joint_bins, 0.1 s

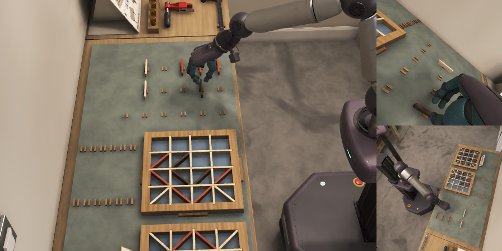R joints 25 25 1 94 31 28 -47, 597 -171 68, 3 0 -100, 100 0 3, 13, tips 15 33 125, 24 60 125, 6 60 125, -10 40 66, -21 40 59. Torso joints 570. Base. Camera 658 1020 1254, -1 -64 -77, -100 3 -2

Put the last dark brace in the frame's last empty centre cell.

129 131 130 129 130 125 126 32 128 128 128 128 128 128 128 128 128 128 128 128 128 128 128 128 128 128 128
